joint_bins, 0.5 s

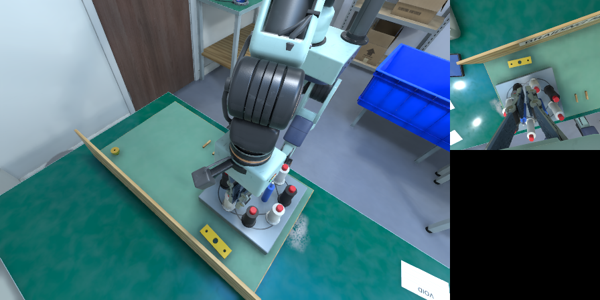R joints -12 47 5 83 -5 50 22, 586 159 169, 0 0 -100, -5 -100 0, 7. Torso joints 308. Base. Camera 760 233 589, -49 -34 -80, -63 77 6

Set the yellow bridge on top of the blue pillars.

129 176 125 76 129 130 129 161 128 128 128 128
